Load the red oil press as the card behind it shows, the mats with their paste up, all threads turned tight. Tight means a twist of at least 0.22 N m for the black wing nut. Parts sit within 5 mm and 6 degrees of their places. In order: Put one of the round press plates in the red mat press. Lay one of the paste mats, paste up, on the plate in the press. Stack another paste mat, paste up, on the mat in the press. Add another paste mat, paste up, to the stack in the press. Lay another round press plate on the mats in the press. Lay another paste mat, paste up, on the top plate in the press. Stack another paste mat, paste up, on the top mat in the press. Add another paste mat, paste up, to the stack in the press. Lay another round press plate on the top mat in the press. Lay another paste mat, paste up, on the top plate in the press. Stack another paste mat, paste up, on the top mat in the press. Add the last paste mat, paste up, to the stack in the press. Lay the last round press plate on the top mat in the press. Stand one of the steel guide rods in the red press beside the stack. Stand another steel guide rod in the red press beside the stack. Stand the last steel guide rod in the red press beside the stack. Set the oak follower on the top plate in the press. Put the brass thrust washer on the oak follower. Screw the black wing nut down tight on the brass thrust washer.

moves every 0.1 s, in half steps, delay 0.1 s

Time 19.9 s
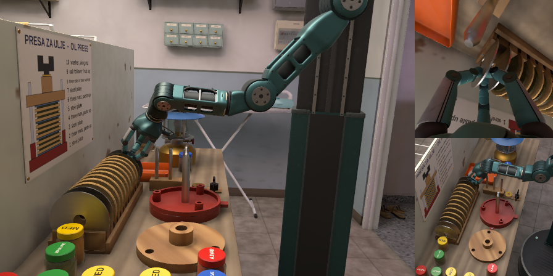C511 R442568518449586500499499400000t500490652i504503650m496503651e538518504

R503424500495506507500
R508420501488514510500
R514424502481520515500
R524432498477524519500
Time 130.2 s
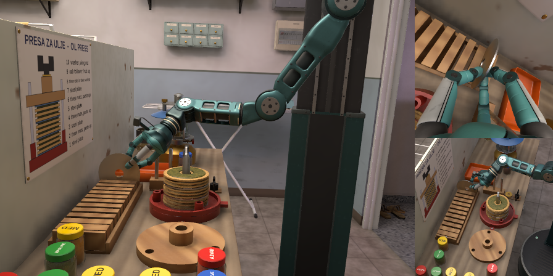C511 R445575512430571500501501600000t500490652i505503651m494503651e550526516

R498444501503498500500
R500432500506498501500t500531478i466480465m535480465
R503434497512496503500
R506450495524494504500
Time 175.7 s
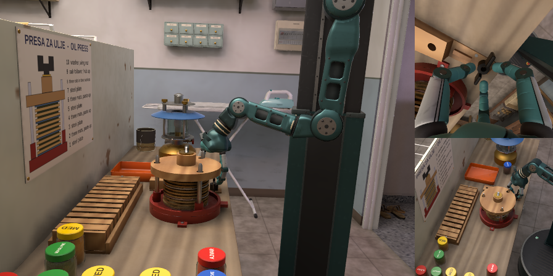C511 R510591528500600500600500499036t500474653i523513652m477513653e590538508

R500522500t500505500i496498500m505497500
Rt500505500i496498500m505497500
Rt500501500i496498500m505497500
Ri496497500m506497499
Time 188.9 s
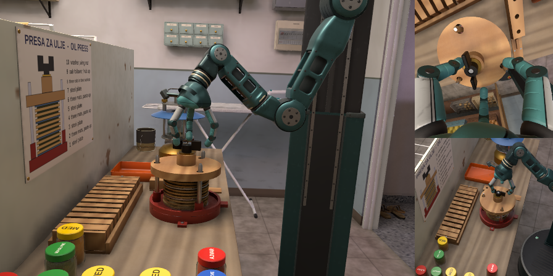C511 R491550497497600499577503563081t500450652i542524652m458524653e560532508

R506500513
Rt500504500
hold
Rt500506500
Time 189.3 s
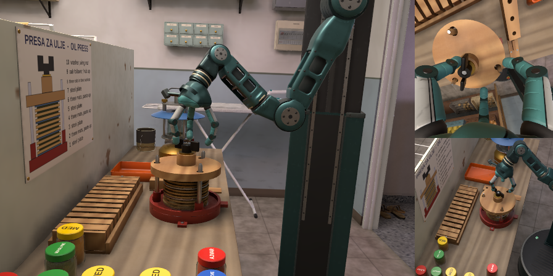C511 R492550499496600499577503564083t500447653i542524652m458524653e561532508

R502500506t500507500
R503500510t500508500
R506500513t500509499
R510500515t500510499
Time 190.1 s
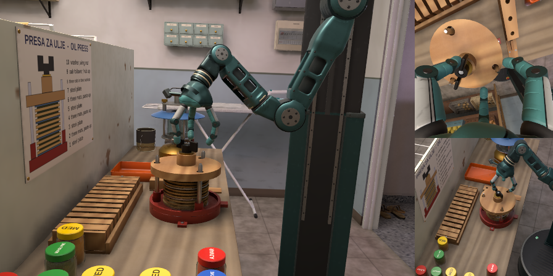C511 R493550500496600499577504564084t500445653i542524652m458524653e562532509

R518500516t500517498
R518500516t500519498
R521502517t500521497
R524500514t500523497
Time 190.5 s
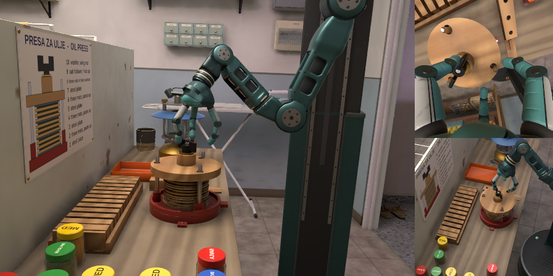C511 R494550502496600499577504564085t500443653i542524652m458524653e563533510

R526500513t500525497
R503498503500500500500t500528496
Rt500530496
Rt500529495
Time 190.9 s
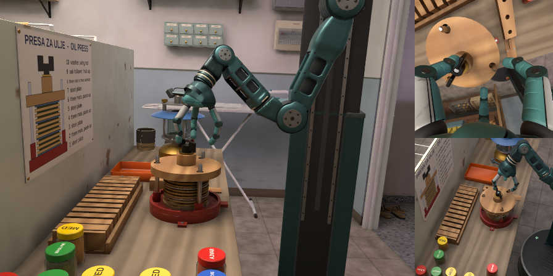C511 R493550501495600499577504564083t500447653i542524652m458524653e563533509

Rt500527495
Rt500528494
hold
R512492508t500527494
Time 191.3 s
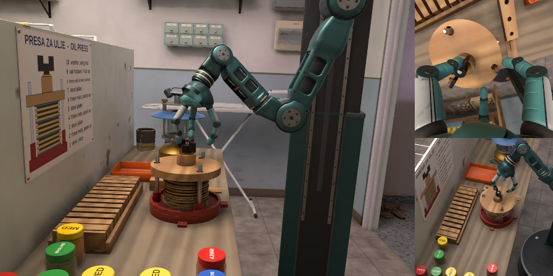C511 R493550501495600499577504564082t500449653i542524652m458524653e563533509

R505482503t500527494
R507468502500500503500t500527494
R514450504499500511500
R526450507499500521500
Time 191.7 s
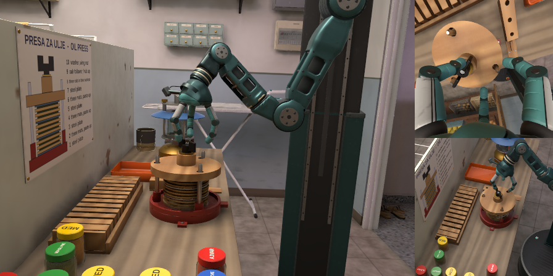C511 R493545501493600499577506564067t500471649i542524652m458524653e561532509

R527462502499500531500t500491502
R526474497500500536500t500479505
R525476496500500536500t500478505
R523478497500500536500
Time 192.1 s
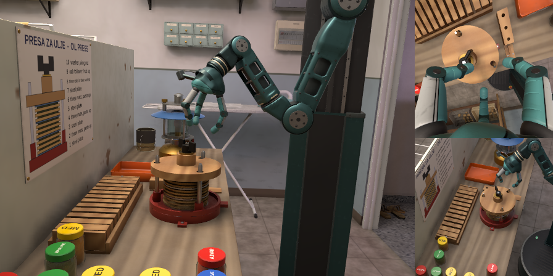C511 R497539501472596499574522564074t500461651i542524652m458524653e573536509

R523478500501500533500
R518484501500500523500t500498500
R508492501499500511500
hold
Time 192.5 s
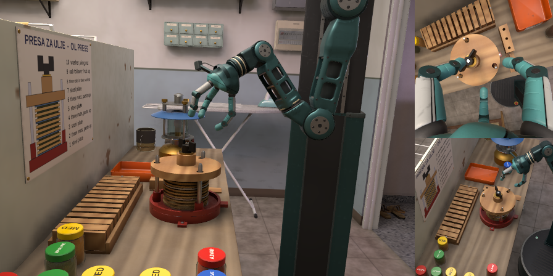C511 R501535501454589499568536564080t500452653i542524652m458524653e585538508

hold
hold
hold
hold
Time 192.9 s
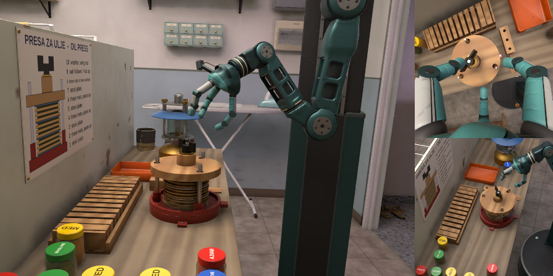C511 R500535501453589499568536564080t500452652i542524652m458524653e585538508

hold
hold
hold
hold
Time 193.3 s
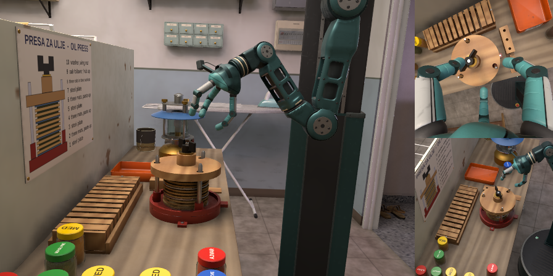C511 R500535501453589499568536564080t500452652i542524652m458524653e585538508

hold
hold
hold
hold
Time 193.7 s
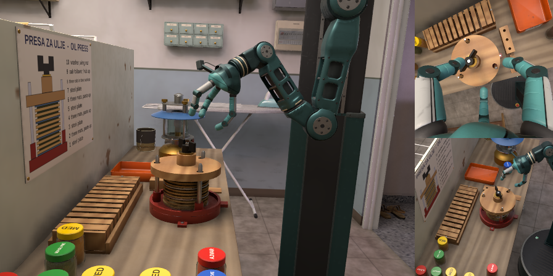C511 R500535501453589499568536564080t500452652i542524652m458524653e585538508

hold
hold
hold
hold
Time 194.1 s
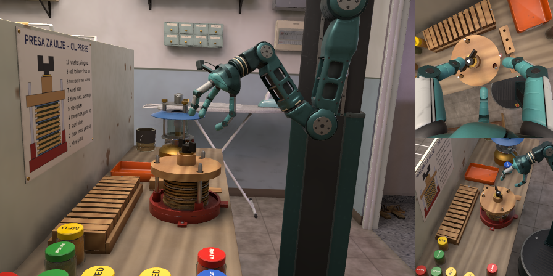C511 R500535501453589499568536564080t500452652i542524652m458524653e585538508

done
